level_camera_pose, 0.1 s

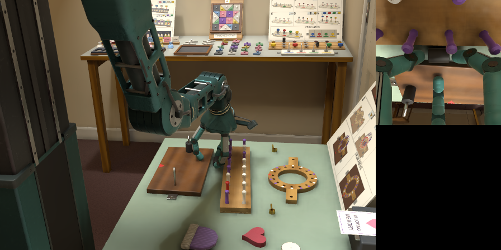R 42 571 1078, -18 98 2, -58 -9 -81, 46, tips 0 -31 153, 27 16 153, -27 16 152. Base. Camera 595, -2 40 92, 100 5 0
R511643520482598502442491419046t500500500i500500500m500500500 B500500500

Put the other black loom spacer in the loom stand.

R511643519482598502442491419040t500505500i496497500m504498500
